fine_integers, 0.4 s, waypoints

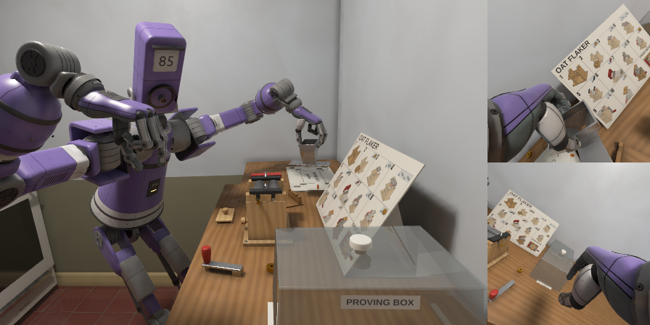R 487 -340 319, 19 9 -98, 89 41 20, 17, tips 15 24 124, 15 69 125, 7 43 74, -10 40 66. L 511 351 223, 1 0 -100, -97 -22 -1, 48, tips 15 -12 125, 24 -75 126, 7 -76 125, -10 -43 56. Base. Camera 911 -657 437, -55 79 -25, 83 56 -6
48663,-33981,31928,16229,25463,2634,1691,1542,2441,12418,1518,6933,12546,652,4331,7421,-986,4012,6578,51093,35097,22280,-24510,19546,-35,4824,1525,-1233,12453,2390,-7545,12561,673,-7570,12529,-1047,-4258,5632,0,0,0

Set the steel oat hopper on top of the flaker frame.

48686,-34003,31912,16230,25460,2631,1668,1537,2451,12418,1510,6878,12541,647,4276,7354,-986,4030,6550,48878,24895,26559,-20334,23936,-63,3366,1740,-3955,11938,2242,-6118,12302,622,-6219,12108,-1047,-4358,5532,-2,-23,1
